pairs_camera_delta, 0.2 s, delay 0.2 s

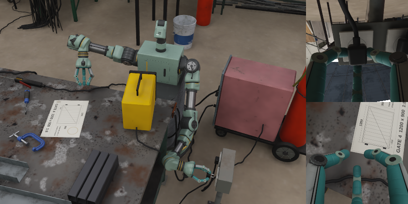R -407 -111 1853, 1 100 10, -95 -2 32, 34, tips 0 -25 147, 21 12 146, -22 13 147. L 325 425 1848, 96 27 -9, 16 -24 96, 30, tips 0 26 145, 22 -13 145, -15 -8 145. Camera 2003, 1 -75 -66

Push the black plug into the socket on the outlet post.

R: position x=+0 y=+0 z=+0 grip=-1 thumb thumb_x=+0 thumb_y=+0 thumb_z=+0 index index_x=+0 index_y=+1 index_z=+0 middle middle_x=+0 middle_y=+0 middle_z=+0 | L: position x=+8 y=+0 z=-2 rotation rx=+1.1 ry=+0.2 rz=+0.2 grip=-15 thumb thumb_x=+1 thumb_y=-36 thumb_z=-22 index index_x=-32 index_y=+30 index_z=-30 middle middle_x=+14 middle_y=+15 middle_z=-10
